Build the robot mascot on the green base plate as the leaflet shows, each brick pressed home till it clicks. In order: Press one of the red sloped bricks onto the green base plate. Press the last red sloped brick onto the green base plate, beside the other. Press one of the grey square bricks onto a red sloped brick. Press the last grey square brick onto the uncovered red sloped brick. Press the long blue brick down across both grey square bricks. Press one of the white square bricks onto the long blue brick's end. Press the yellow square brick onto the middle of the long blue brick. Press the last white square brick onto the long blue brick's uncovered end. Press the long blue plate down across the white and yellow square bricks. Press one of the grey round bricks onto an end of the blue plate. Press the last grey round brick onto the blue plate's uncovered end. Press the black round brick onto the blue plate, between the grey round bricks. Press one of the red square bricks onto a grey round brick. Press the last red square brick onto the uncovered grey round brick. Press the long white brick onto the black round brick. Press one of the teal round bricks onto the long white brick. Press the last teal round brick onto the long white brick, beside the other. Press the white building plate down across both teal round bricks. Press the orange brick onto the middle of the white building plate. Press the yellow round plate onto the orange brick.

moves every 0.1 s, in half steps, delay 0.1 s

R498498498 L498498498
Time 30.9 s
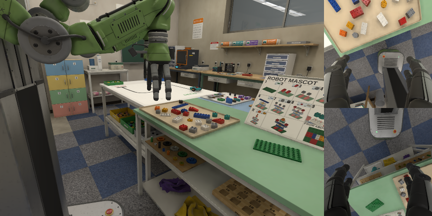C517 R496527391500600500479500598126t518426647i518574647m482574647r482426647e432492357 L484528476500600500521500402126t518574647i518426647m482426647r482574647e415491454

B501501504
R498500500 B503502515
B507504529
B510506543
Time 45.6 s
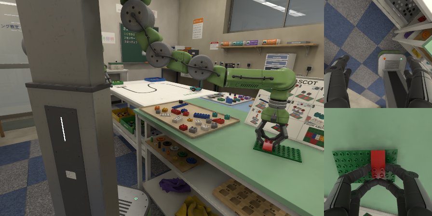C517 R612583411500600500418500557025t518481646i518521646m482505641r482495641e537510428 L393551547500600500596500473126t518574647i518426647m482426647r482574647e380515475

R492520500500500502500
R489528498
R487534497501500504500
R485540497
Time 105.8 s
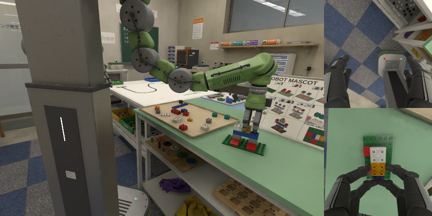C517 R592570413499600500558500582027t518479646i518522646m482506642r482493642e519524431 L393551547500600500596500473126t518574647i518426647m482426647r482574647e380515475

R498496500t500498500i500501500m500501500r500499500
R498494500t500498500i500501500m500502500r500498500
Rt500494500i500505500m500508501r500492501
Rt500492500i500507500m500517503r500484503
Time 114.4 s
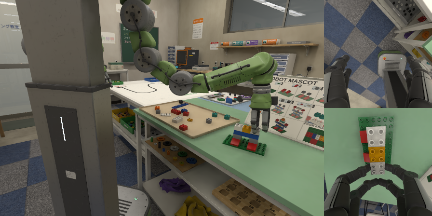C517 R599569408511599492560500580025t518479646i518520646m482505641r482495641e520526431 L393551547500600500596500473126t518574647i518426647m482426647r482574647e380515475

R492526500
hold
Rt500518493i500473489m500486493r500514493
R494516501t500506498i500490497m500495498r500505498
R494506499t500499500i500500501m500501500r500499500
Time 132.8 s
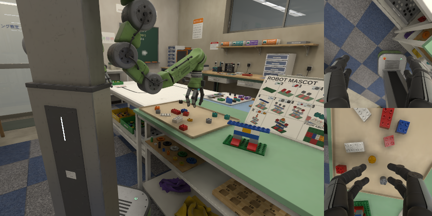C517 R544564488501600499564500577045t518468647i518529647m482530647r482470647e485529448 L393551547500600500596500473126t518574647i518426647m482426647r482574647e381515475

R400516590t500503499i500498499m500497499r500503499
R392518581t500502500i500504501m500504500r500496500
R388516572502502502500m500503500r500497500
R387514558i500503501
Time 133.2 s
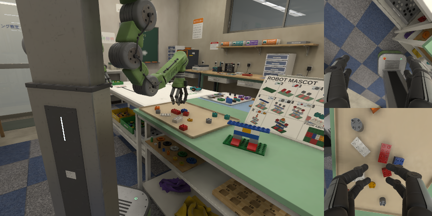C517 R523568506501600499565500576040t518471646i518527646m482527646r482473646e480533449 L393551547500600500596500473126t518574647i518426647m482426647r482574647e380515475

R392514543502502502500
R403512524i500501500
R416510509
R436508499
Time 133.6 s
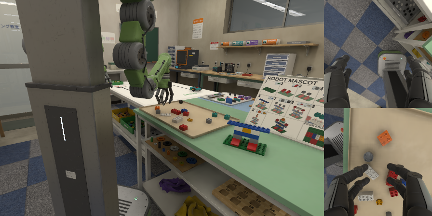C517 R502570514501600500566500575042t518471646i518529647m482529646r482471646e477536448 L393551547500600500596500473126t518574647i518426647m482426647r482574647e380515475

R454506495500502502500
R474502495
R491500498500500502500
hold
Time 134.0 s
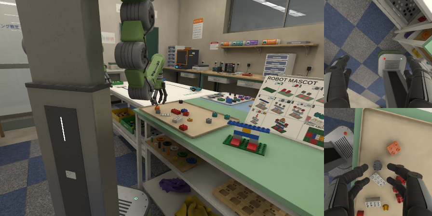C517 R494571513501600500567500574042t518471646i518529647m482529646r482471646e475537444 L393551547500600500596500473126t518574647i518426647m482426647r482574647e380515475

hold
R499522496t500502500i500497500m500498500r500502500
R499544496t500505500i500495500m500496500r500505500e497520486
R499550496i500495500e497516484
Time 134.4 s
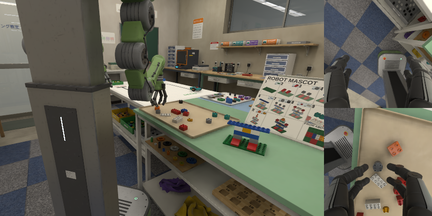C517 R494575513500600500567500574040t518472646i518528647m482528646r482472646e475538444 L393551547500600500596500473126t518574647i518426647m482426647r482574647e380515475

R500544498t500505500i500495500m500496500r500505500
R500532498t500505500i500495500m500496500r500505500
R500518500502498500500t500505500i500495500m500496500r500505500
R500510498t500504500i500495500m500496500r500505500
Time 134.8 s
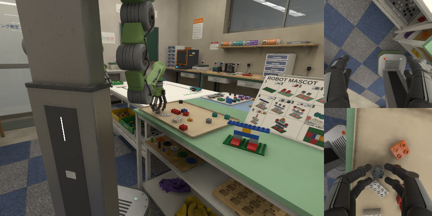C517 R494583513500600500567500575026t518479646i518521647m482523646r482479646e474541442 L393551547500600500596500473126t518574647i518426647m482426647r482574647e380515475

Rt500504500i500495500m500496500r500505500
Rt500504500i500495500m500496500r500505500
Rt500504500i500495500m500496500r500505500
Rt500504500i500495500m500496500r500505500
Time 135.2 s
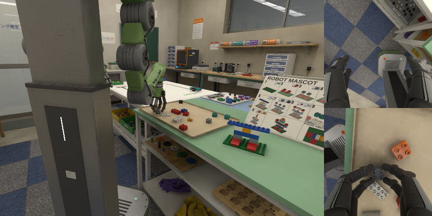C517 R494584513500600500566500575015t518484646i518515647m482518646r482485646e474542442 L393551547500600500596500473126t518574647i518426647m482426647r482574647e380515475

Rt500504500i500495500m500496500r500505500
Rt500504500i500497500m500496500r500502500
Rt500505500i500500499m500496500r500499500
R500496498t500501500i500498499m500500501r500501500
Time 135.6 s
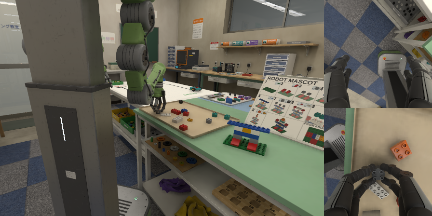C517 R494584513500600500566500575009t518488647i518513647m482515646r482487647e474542442 L393551547500600500596500473126t518574647i518426647m482426647r482574647e380515475

R500482498t500503498i500492497m500496498r500508497
R502464498t500506497i500487496m500490496r500512496
R516444501t500509496i500485494m500487494r500514494
R535436501
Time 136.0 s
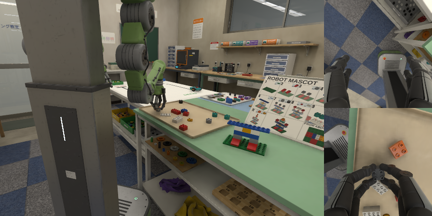C517 R494579513500600500566500575004t519490646i518510646m482512646r482489646e475540442 L393551547500600500596500473126t518574647i518426647m482426647r482574647e380515475

R571448500m500490496
R602468491498498500500t499505498i500489495m500492497r500511495
R616480470i500488495m500491497r500513495
R616482449500498500500t499506498i500487495
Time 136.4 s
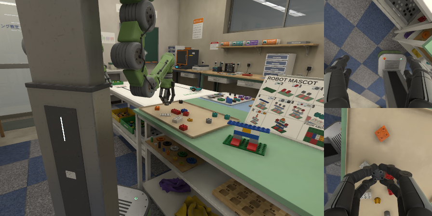C517 R511569513499600500566500575002t519492645i518509646m482511645r482489646e477534448 L392551547500600500596500473126t518574647i518426647m482426647r482574647e380515475

R611484432
R605484425500498498500m500490496r500514494
R601484418500496498500
R596484413t499506497i500486494m500490496
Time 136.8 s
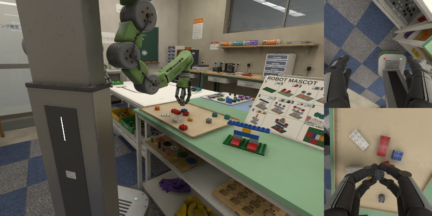C517 R534566499499600501565500576000t519493645i518509646m482510645r482489646e482530449 L393551547500600500596500473126t518574647i518426647m482426647r482574647e380515475

R586484405
R577484396499498496500
R565484389
R553482381498498498500
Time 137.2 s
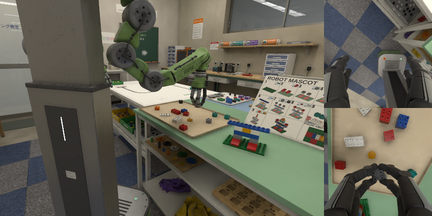C517 R552563479499600501563499577000t519493645i518509646m482510645r482489646e486526448 L393551547500600500596500473126t518574647i518426647m482426647r482574647e380515475

R544482377498496498500
R542484375
R546486378498498498500
R553486383
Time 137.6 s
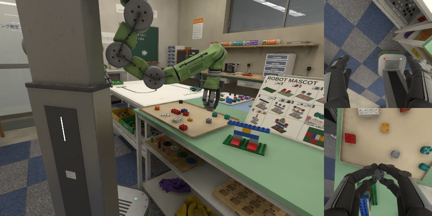C517 R563559451500600501562499579000t519493645i518509646m482510645r482489646e491522443 L393551547500600500596500473126t518574647i518426647m482426647r482574647e380515475

R567488390498498500500
R579488396
R586488403498498498500
R589490406497496496500
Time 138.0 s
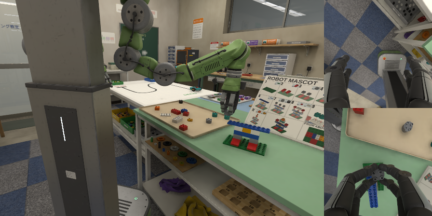C517 R577557431498600501561500579000t519493645i518509646m482510645r482489646e503518439 L393551547500600500596500473126t518574647i518426647m482426647r482574647e380515475

R586490413
R577490419
R565490431
R554490444
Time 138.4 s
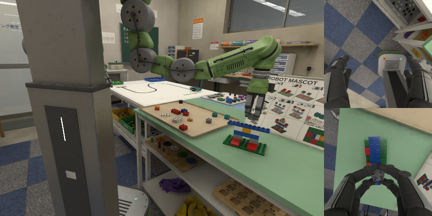C517 R594555414498600501560500580000t520493645i518508646m482510645r482489646e521513431 L393551547500600500596500473126t518574647i518426647m482426647r482574647e380515475

R541492459499498496500
R529494472
R515498485
Rt499504498i500489495m500492496r500513495e500458498
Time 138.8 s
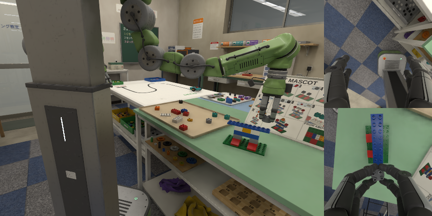C517 R602554406499600501559500581000t520493645i518508646m482510645r482489646e530508426 L393551547500600500596500473126t518574647i518426647m482426647r482574647e380515475

Rt499503499i500491496m500494497r500511496
hold
Rm500494498e496458501
Re496456501
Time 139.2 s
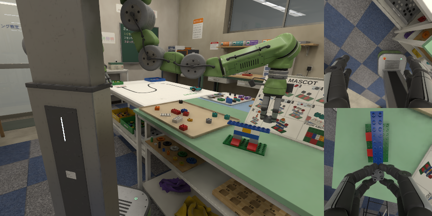C517 R603554405500600500559500581000t520493645i518508646m482510645r482489646e530508426 L393551547500600500596500473126t518574647i518426647m482426647r482574647e380515475

Re496456501
R498498500
Re496456501
Re496456501
Re496456501
Re496456501
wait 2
R496500501500510500500
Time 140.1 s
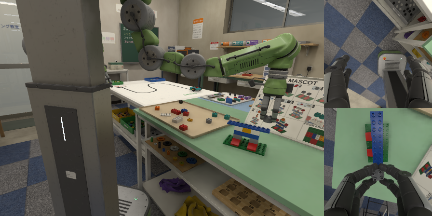C517 R603554406500600500559500581000t520493645i518508646m482510645r482489646e530508426 L393551547500600500596500473126t518574647i518426647m482426647r482574647e380515475

R496502503498520500500
R496504503498526500500
R496506503500524500500
R498516500500514500500
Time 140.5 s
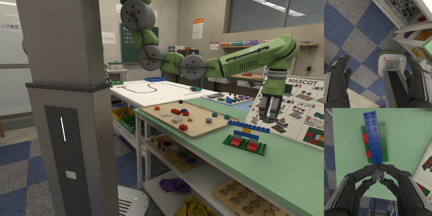C517 R602555406500600500571500570000t520493645i518508646m482510645r482489646e530510426 L393551547500600500596500473126t518574647i518426647m482426647r482574647e380515475

R498526500500506500500
R498528500
R498524498
R500514498
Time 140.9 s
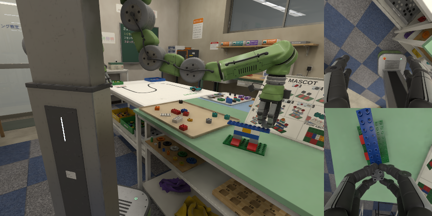C517 R602561406499600500573501568000t520493645i518508646m482510645r482489646e530513427 L393551547500600500596500473126t518574647i518426647m482426647r482574647e380515475

R500506500
R498500502
R495500503
R494498501
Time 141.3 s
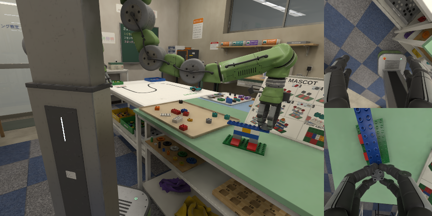C517 R603562406500600500573501568000t520493645i518508646m482510645r482489647e530513427 L393551547500600500596500473126t518574647i518426647m482426647r482574647e380515475

R493498497
R495498495
R499500494
R503500495
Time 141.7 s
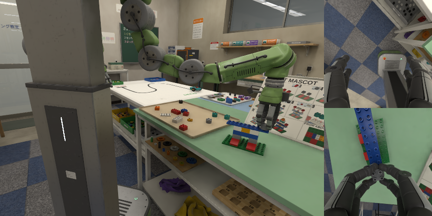C517 R602562406500600500573501568000t520493645i518509646m482510645r482489647e529514427 L393551547500600500596500473126t518574647i518426647m482426647r482574647e380515475

R504500499
R503500504
R499500506
R496504503
